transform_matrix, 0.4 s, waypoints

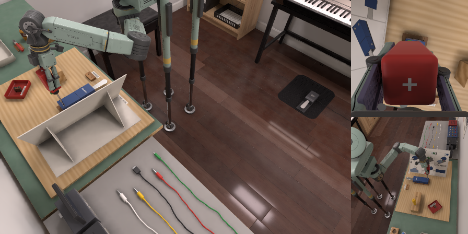R 725 122 214, 22 4 -97, 16 -99 0, 42. Base. Camera 829 976 941, -39 -42 -82, -72 69 -1
matrix: 0.963 0.158 0.220 0.725 0.154 -0.987 0.036 0.122 0.223 -0.001 -0.975 0.214; gripper: 0.042
base: 0.000 0.000 0.000

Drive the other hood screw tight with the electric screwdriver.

matrix: 0.965 0.153 0.215 0.726 0.149 -0.988 0.033 0.123 0.217 0.000 -0.976 0.208; gripper: 0.032
